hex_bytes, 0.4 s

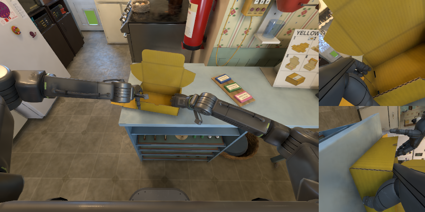R 98 521 409, 11 78 62, -98 -1 18, 13, tips 12 26 104, 18 52 105, 3 52 104, -11 50 102, -23 50 92. L -96 482 408, 13 99 8, 1 7 -100, 81, tips 13 12 103, 17 -91 103, 3 -91 104, -11 -92 101, -23 -89 85. Base. Head 0 52. Camera 1344, 0 80 60, 100 0 0

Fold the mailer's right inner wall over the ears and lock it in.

7B28297A5800800800A6B7FC77C7F880086580080485E80080086B80080185F800800800800800800800000800800800800800800800800800800800800800800800800800800800800
